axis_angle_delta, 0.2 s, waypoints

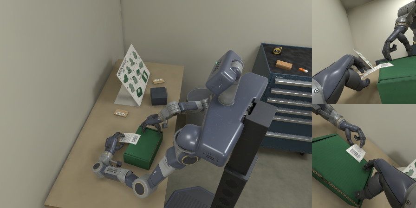R 415 -22 92, 2 0 -100, 93 36 2, 73, tips 15 3 125, 24 91 125, 6 90 125, -9 40 66, -21 39 60. L 533 112 66, 2 -86 -51, -40 46 -79, 24, tips 15 -28 124, 23 -68 125, 6 -66 125, -10 -40 66, -22 -39 60. Base. Camera -141 816 1241, 39 -62 -68, -83 -55 2

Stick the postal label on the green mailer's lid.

right position: -0.1 0.0 -0.5; rotation: -0.19 0.98 0.08 1.4; gripper: 7.4; thumb: 0.0 0.0 0.0; index: 0.0 0.0 0.0; middle: 0.1 0.3 0.2; ring: 0.0 0.0 0.0; little: 0.0 0.0 0.0
left position: 0.0 0.0 -0.1; gripper: 1.7; thumb: 0.0 -0.4 0.0; index: 0.0 0.3 0.0; middle: 0.0 0.5 0.0; ring: 0.0 0.1 0.0; little: 0.0 0.0 0.0
base: 0.0 0.0 0.0
